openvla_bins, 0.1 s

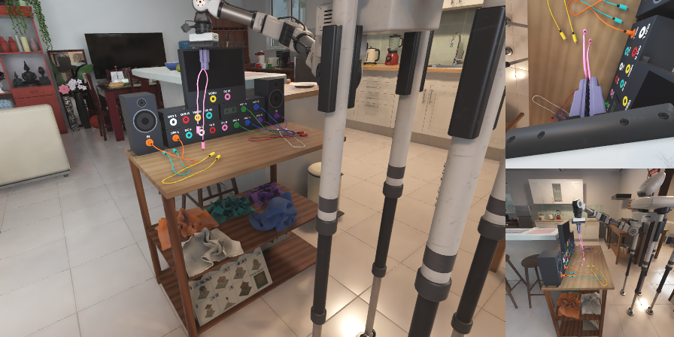R -193 -410 1144, -1 95 31, -88 -16 45, 3. Base. Camera 1209, -5 -92 -39

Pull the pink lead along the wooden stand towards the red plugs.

140 133 133 129 133 130 9 128 128 128
